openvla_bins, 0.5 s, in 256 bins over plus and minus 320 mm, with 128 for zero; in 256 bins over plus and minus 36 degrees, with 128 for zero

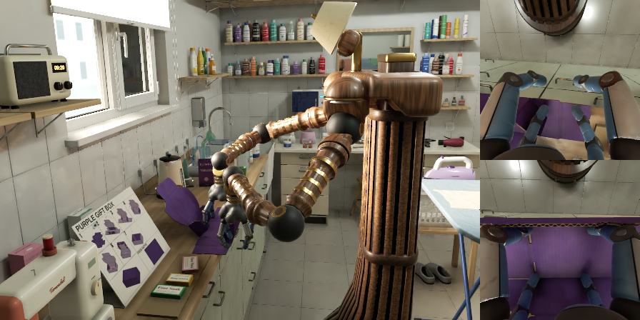R -80 278 1975, 3 97 23, -80 16 -57, 145, tips 0 -82 179, 82 0 179, 0 82 179, -82 0 178. L -10 324 1721, 6 93 37, 60 27 -75, 78, tips 0 49 179, 49 0 179, 1 -49 179, -49 0 179. Base. Camera 1631, -3 -97 -23

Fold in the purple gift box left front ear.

128 128 128 128 128 128 189 128 128 128 128 128 128 128 128 128 128 128 128 120 123 150 128 128 129 104 128 128 128 128 128 128 128 128 128 128 128 128 128 128 128
